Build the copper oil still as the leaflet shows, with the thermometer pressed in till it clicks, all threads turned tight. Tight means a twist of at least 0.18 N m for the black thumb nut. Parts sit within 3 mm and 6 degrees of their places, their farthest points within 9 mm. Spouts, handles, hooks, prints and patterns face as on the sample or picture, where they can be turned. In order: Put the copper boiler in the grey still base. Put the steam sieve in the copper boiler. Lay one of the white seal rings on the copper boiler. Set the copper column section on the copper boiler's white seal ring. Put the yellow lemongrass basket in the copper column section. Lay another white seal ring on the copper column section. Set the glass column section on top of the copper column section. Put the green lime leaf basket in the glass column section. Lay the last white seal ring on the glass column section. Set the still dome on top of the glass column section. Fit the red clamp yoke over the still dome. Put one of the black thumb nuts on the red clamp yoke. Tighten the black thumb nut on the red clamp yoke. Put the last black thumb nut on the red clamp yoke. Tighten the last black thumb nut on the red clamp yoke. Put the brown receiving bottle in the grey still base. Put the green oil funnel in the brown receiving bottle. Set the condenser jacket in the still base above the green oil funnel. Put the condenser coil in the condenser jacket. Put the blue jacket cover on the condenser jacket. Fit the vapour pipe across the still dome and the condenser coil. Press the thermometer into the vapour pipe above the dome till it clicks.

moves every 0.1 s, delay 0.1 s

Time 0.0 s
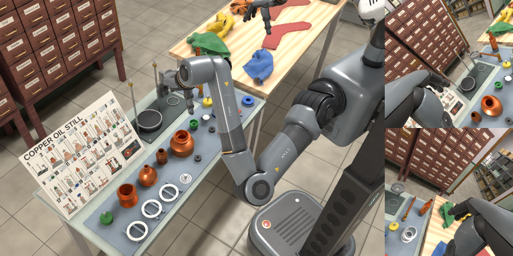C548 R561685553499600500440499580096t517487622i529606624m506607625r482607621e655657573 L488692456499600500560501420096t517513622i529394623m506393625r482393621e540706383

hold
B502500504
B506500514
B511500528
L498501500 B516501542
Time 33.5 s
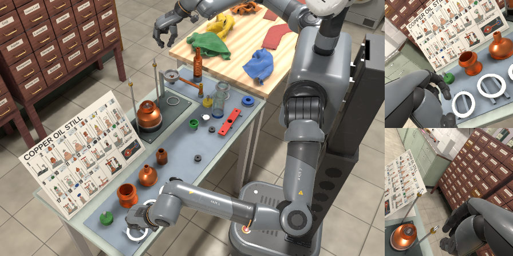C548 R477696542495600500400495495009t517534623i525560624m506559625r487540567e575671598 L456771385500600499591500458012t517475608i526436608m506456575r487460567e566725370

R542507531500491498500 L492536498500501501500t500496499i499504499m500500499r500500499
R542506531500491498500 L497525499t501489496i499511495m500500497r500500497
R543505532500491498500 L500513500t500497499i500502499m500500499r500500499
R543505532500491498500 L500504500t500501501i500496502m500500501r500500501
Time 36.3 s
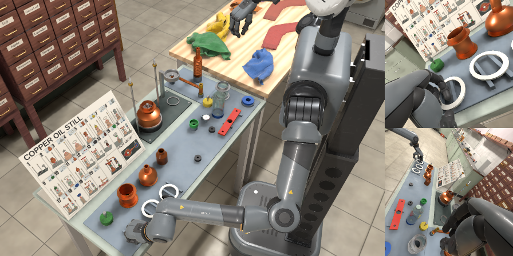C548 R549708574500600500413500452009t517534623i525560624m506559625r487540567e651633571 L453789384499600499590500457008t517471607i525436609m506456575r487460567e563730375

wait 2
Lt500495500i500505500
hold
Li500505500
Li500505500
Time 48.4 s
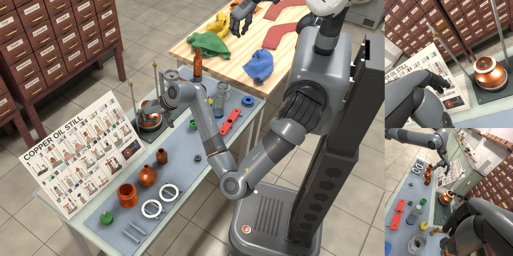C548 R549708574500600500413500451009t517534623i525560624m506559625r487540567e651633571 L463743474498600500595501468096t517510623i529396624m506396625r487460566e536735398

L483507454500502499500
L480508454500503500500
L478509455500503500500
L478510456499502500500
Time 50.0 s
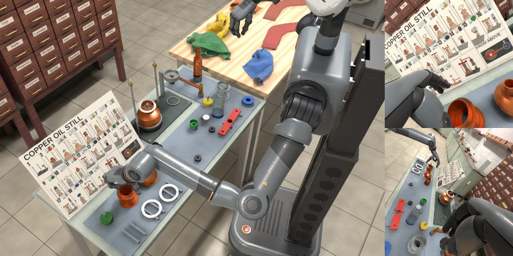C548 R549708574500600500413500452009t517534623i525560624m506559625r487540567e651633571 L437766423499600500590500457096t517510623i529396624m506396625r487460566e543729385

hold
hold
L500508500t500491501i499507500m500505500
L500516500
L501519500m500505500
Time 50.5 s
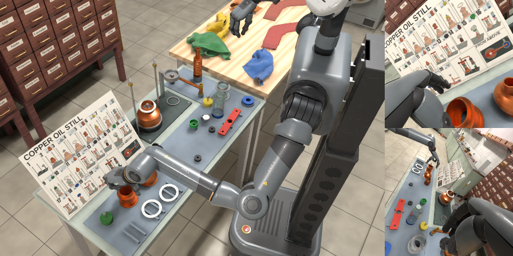C548 R549708574500600500413500452009t517534623i525560624m506559625r487540567e651633571 L437770423500600500591500457086t517504624i528403625m506400625r487460566e543730385

L500519500t500495500i500505500m500505500
L500517500t500496500i499506500m500505500
L500514500t500495500i499506500m500505500
L500508500t500495500i499506500m500505500
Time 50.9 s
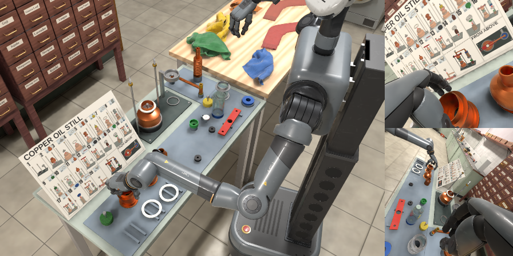C548 R549708574500600500413500452009t517534623i525560624m506559625r487540567e651633571 L437776423500600500590500457076t517499624i528408624m506405625r487460566e544732386

Lt500495500i499506500m500505500
Lt500495500i499506500m500505500
Lt500501500i499506500m500505500
Li499506500m500505500
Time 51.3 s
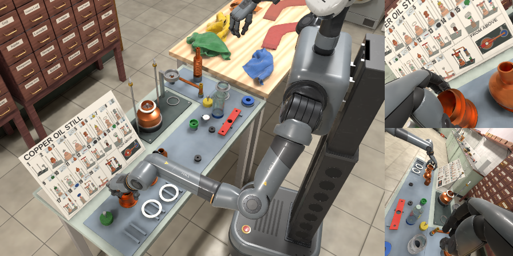C548 R549708574500600500413500452009t517534623i525560624m506559625r487540567e651633571 L437778423500600500590500457065t517494624i527415624m506411625r487460566e544732387

Li499505500m500505500
Li500500501m500505500
Li500498500m500505500
Lm500505500
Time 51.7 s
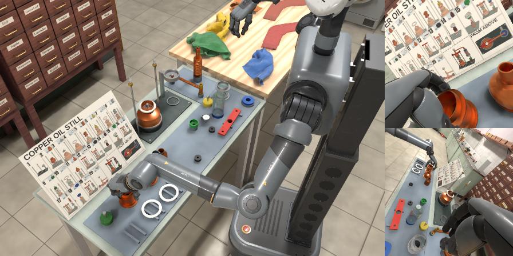C548 R549708574500600500413500452009t517534623i525560624m506559625r487540567e651633571 L436778423500600500590500457063t517497624i527418625m506417625r487460566e544732387

Lm500505500
Lm500505500
Lm500505500
Lm500505500
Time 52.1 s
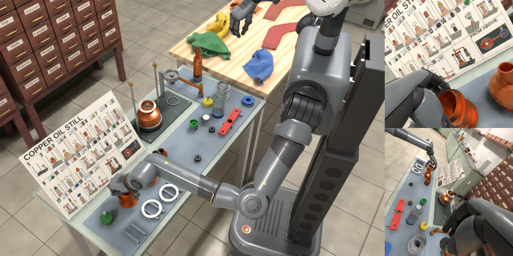C548 R549708574500600500413500452009t517534623i525560624m506559625r487540567e651633571 L436778423499600500590500457060t517497624i527417625m506423625r487460566e544732387

Lm500505500
Lt500495500i500502500m500502499
Lt501486500i500506500m500504498r500499498
Lt501478499i499510499m500507497r500500497
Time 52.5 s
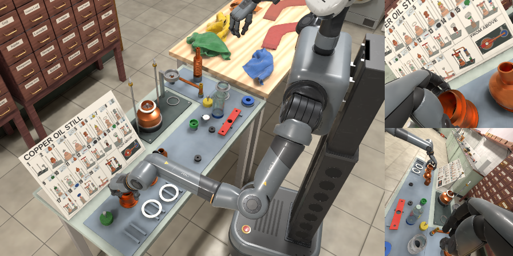C548 R549708574500600500413500452009t517534623i525560624m506559625r487540567e651633571 L437778423500600500590500457056t517495624i527419625m506425624r487460566e544732387

Lt501479499i499510499m500510497
L500497500t500479498i499512499m500514497r500500497
L500485500t501479498r500500497
L501471502
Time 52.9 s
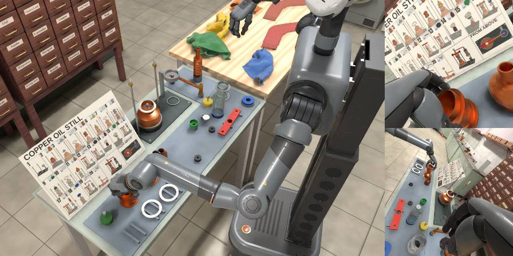C548 R549708574500600500413500452009t517534623i525560624m506559625r487540567e651633571 L437776423500600500591500457052t516492623i526421624m506426625r487460562e544732386

L506459509500501500500r500500497
L511454518500502500500
L515455526500502500500
L518459531500502500500r500499498
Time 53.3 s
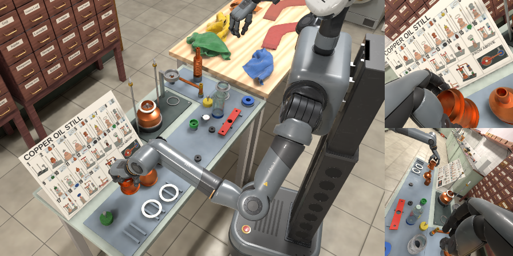C548 R549708574500600500413500452009t517534623i525560624m506559625r487540567e651633571 L440760428499600500590501456051t517491623i526421624m506426625r487460559e543729384

L519466536500503500500
L520471540500503499500
L520475544500502499500r500499499
L519478545500502500500
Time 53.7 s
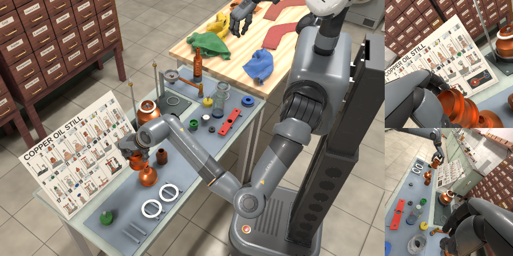C548 R549708574500600500413500452009t517534623i525560624m506559625r487540567e651633571 L449744447499600499588500453051t517491623i526421624m506426625r487458558e539728387

L519481547500503500500
L519484547
L518485548501502500500
L518486548501503500500
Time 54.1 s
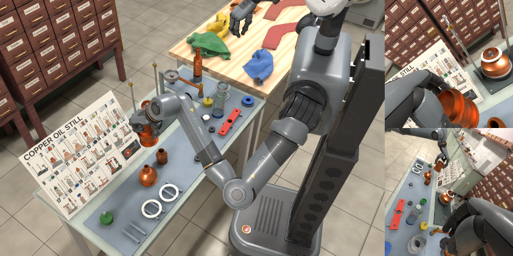C548 R549708574500600500413500452009t517534623i525560624m506559625r487540567e651633571 L456738466499600499587500450051t517491623i526421624m506426625r487458557e534729393

L518488549500503500500
L517489549500503500500
L516489550
L513491550501502500500
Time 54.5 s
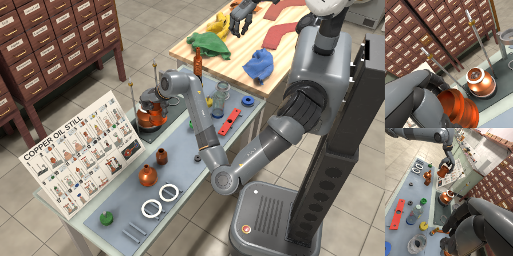C548 R549708574500600500413500452009t517534623i525560624m506559625r487540567e651633571 L465733490499600500585501447051t517491623i526421624m506426625r487458557e524729408

L509493552501503500500
L503497551
L489505544500502500500
L475513536500503500500
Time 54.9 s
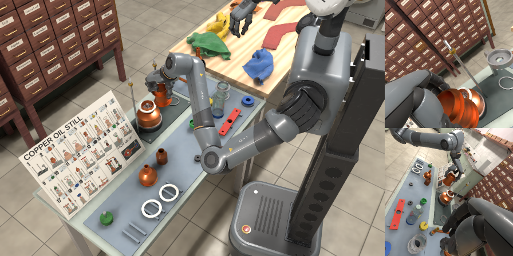C548 R549708574500600500413500452009t517534623i525560624m506559625r487540567e651633571 L465732512499600499583500444051t517491623i526421624m506426625r487458557e517726425

L465519524501502500500
L462524513
L472524505
L486520501
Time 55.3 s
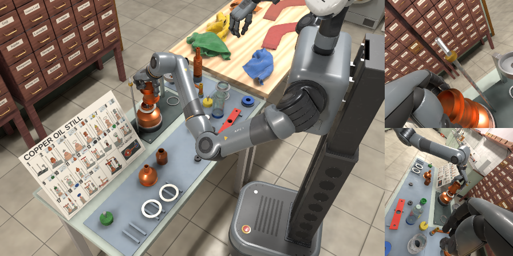C548 R549708574500600500413500452009t517534623i525560624m506559625r487540567e651633571 L450742520500600500582500442051t517491623i526421624m506426625r487458557e515722432

L494512500
L498504499
L500500499
hold
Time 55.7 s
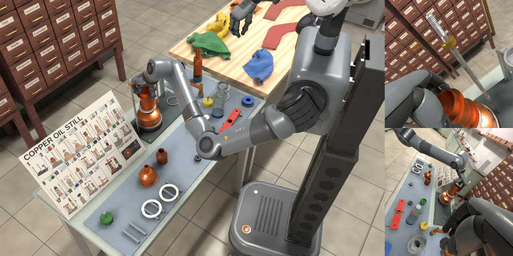C548 R549708574500600500413500452009t517534623i525560624m506559625r487540567e651633571 L449746520499600500582501442051t517491623i526421624m506426625r487458557e515723433

hold
hold
L501500500499500502500
L501502500498500504500
L501504500497500506500
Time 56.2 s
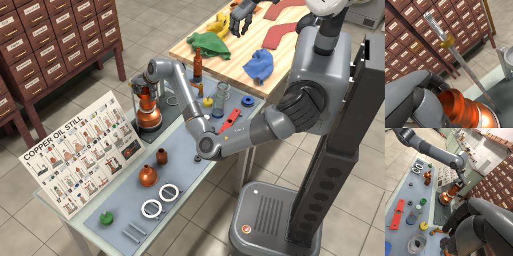C548 R549708574500600500413500452009t517534623i525560624m506559625r487540567e651633571 L449746520496600499582502442051t517491623i526421624m506426625r487458557e516724432

L501505500
L501505500
L500504500
L500504500e499499498
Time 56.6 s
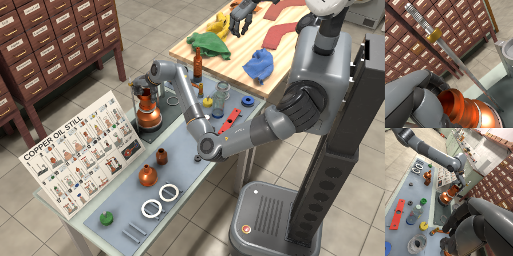C548 R549708574500600500413500452009t517534623i525560624m506559625r487540567e651633571 L449749520493600497582504442051t517491623i526421624m506426625r487458557e516725432

L500504500
L500502499
hold
hold
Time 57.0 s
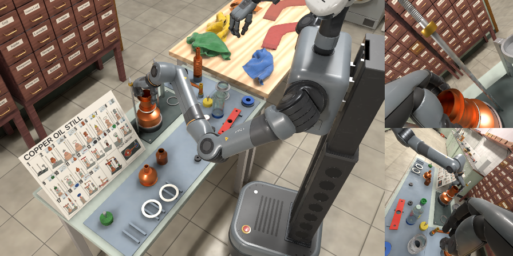C548 R549708574500600500413500452009t517534623i525560624m506559625r487540567e651633571 L449750520493600497582504442051t517492623i526421624m506426625r486458557e516724431

L500500500t501485499i500508499m500510497r500499499
Lt500495500i500503500m500503499r500500499
Lt500501500i500499500m500499500r500501500
Lt500501500i500498500r500501501
Lt500501500i500498500m500498500
Lt500501500i500498500m500497500
Lt500504500i501494500m500493500r500500501
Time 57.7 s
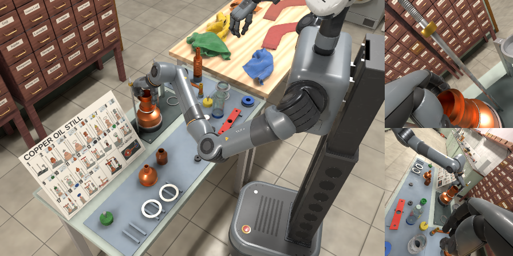C548 R549708574500600500413500452009t517534623i525560624m506559625r487540567e651633571 L449750520493600497582504442057t516495623i527419625m506424625r487458557e516724431

Lt500510500i501489500m500484500r500501505
Lt501511500i501488500m500484500r500502506
Lt501505500i501492500r500501506
Lt500499500r500500505
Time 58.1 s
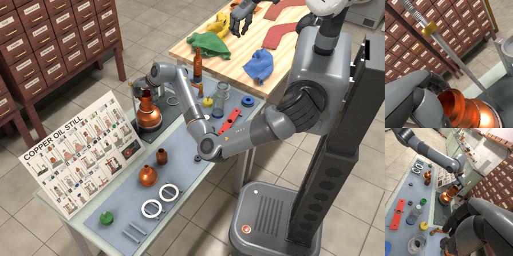C548 R549708574500600500413500452009t517534623i525560624m506559625r487540567e651633571 L449750520493600497582504442081t517505623i528407625m506408625r487460562e516724431

Lt500495500
L500498499
L500488499r500500501
L500478500
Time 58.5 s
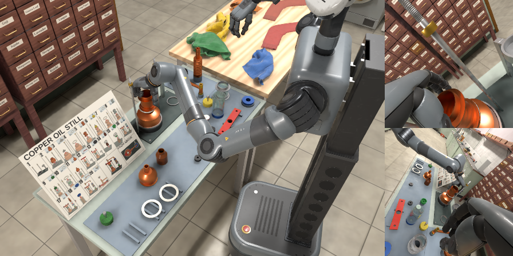C548 R549708574500600500413500452009t517534623i525560624m506559625r487540567e651633571 L449750520493600497582504442079t517501623i528406625m506406625r487460566e516724431

L500475501
L501478500
L500487500
L500496500
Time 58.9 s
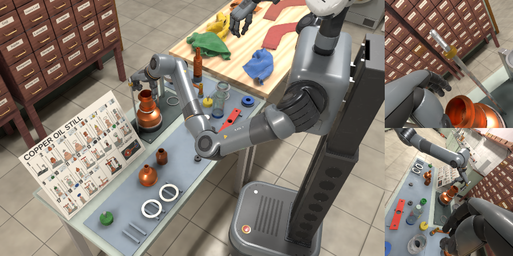C548 R549708574500600500413500452009t517534623i525560624m506559625r487540567e651633571 L449739520493600497582504442078t517501623i528406625m506406625r487460567e514721432

hold
hold
L509491497t500495500i500503500m500502500
L519482493t500490500i499509500m500508500
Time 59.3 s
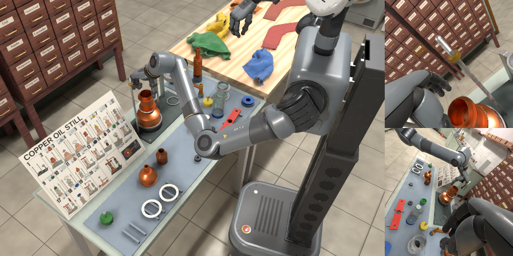C548 R549708574500600500413500452009t517534623i525560624m506559625r487540567e651633571 L449739520493600497582504442078t517500623i528406625m506406625r487460567e514721432

L528474490t500486500i499512500m500512500
L533469488500499500500t500487500i499512500m500512500
L537468489500497500500t500488500i499512500m500512500
L540472493500496499500t500490500i499512500m500512500
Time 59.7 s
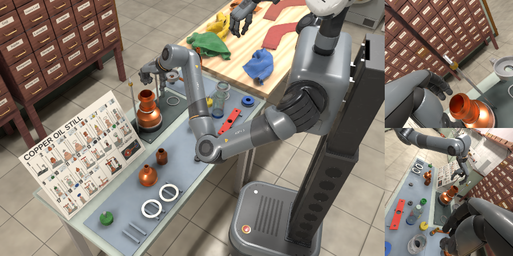C548 R549708574500600500413500452009t517534623i525560624m506559625r487540567e651633571 L464725515492600498583505444048t517485623i527420625m506420625r487460567e515723428

L543480500501495499500t500491500i499512500m500512500e502503504
L546490507501495499500t500492500i500505500m500506500
L547501514500495500500t500499500i500505500m500506500
L545508519500495500500t500498500
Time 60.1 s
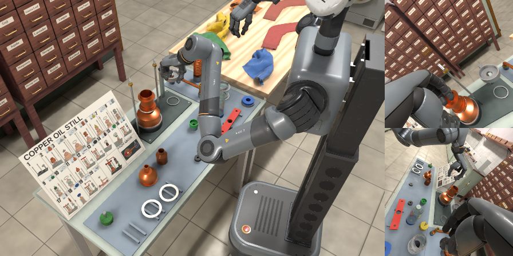C548 R549708574500600500413500452009t517534623i525560624m506559625r487540567e651633571 L484721518493600499587506450028t517476623i526431625m506431625r487460567e517725432

L542515522501495499500t500501500i500501500m500501500
L540519525501495499500t500494499i500503499m500503499r500500499
L538522526500495500500t500499500i500501500m500500499r500500501
L535523526501495500500t500497500i500502500m500503499r500501500e505501518
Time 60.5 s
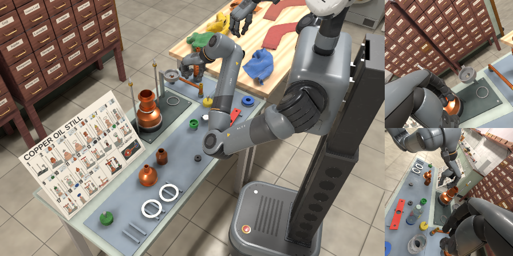C548 R549708574500600500413500452009t517534623i525560624m506559625r487540567e651633571 L502729529493600499590506457023t517473623i525434624m506434624r487460566e522729441

L534526527501495500500t501491498i500505499m500505498r500500498e496491515
L531528527501496500500t500499500i500501500m500501500r500500499e490484516
L527531527501496499500t500502501i500498500m500498501r500500501e490481518
L521534528501495499500e492480521
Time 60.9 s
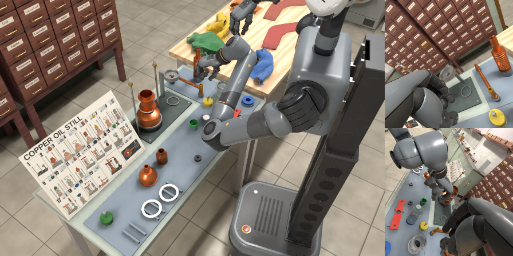C548 R549708574500600500413500452009t517534623i525560624m506559625r487540567e651634571 L516741541493600500593507464019t517471623i525435624m506436624r487460566e519723449

L511538527501495500500r500500501e497486520
L502541524502495500500m500499500e506498517
L494543519502495500500e510506511
L491542512501496500500e510508506
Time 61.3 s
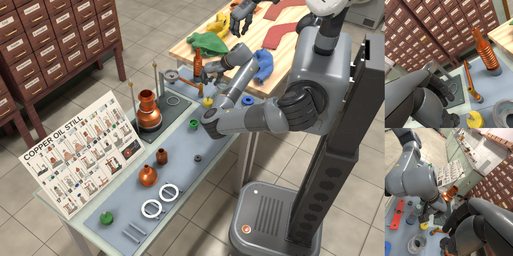C548 R549708574500600500413500452009t517534623i525560624m506559625r487540567e651633571 L517759552492600501596508472024t517474624i525433624m506433624r487460567e520721457

L492533502501498499500
L495522494
L497512493501500500500
L500505496
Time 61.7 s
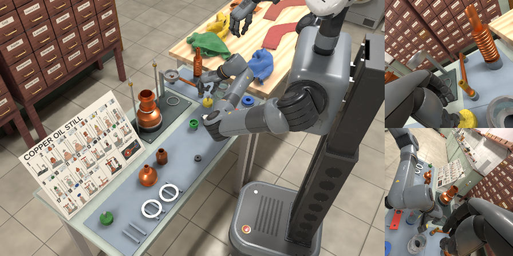C548 R549708574500600500413500452009t517534623i525560624m506559625r487540567e651633571 L515770551493600502596507474024t517474624i525433624m506433624r487460567e522724455

hold
hold
hold
hold
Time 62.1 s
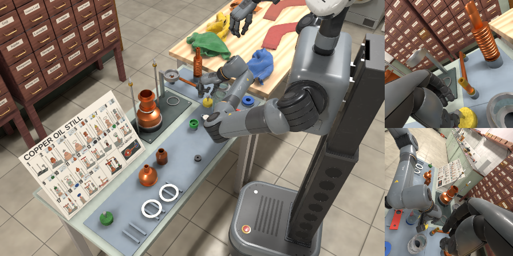C548 R549708574500600500413500452009t517534623i525560624m506559625r487540567e651633571 L515770551493600502596508474024t517474624i525433624m506433624r487460567e522724455

L500506500
L500513500
L500515500
L500512499
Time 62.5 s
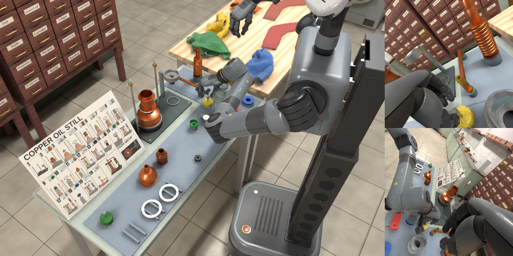C548 R549708574500600500413500452009t517534623i525560624m506559625r487540567e651633571 L515775551493600502596508474024t517474624i525433624m506433624r487460567e523725455

L500507499
L500502500
L500500500
hold
Lt500496499i500502500m500502500
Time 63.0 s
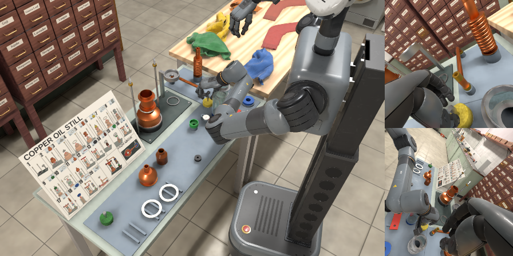C548 R549708574500600500413500452009t517534623i525560624m506559625r487540567e651633571 L515777551493600502596508474024t517474624i525433624m506433624r487460567e524726454

Lt500494500i500504500m500505500
hold
Lt500496500i500504500m500505500
Lt500495500i500504500m500505500
Lt500495500i500504500m500505500
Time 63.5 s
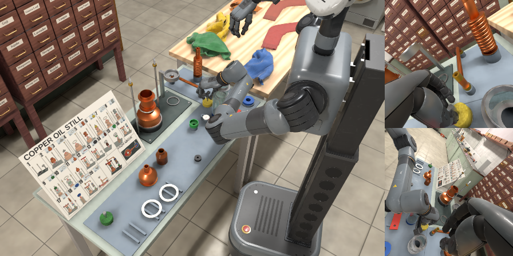C548 R549708574500600500413500452009t517534623i525560624m506559625r487540567e651633571 L515777551493600502596508474013t517468624i525438624m506439624r487460567e524726454

Li500504500m500505500
Lt500495500i500505500m500505500
Lt500500499i500499500m500505500
Lt500498500i500501500m500501500
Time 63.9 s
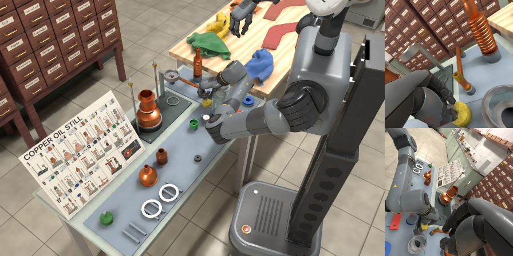C548 R549708574500600500413500452009t517534623i525560624m506559625r487540567e651633571 L515777551493600502596508474006t517465624i525440625m506444625r487460567e524726454

Lt500494498i500503499m500501499r500500499
Lt501490497i500506498r500500497
Lm500502498
Lm500503499r500500497
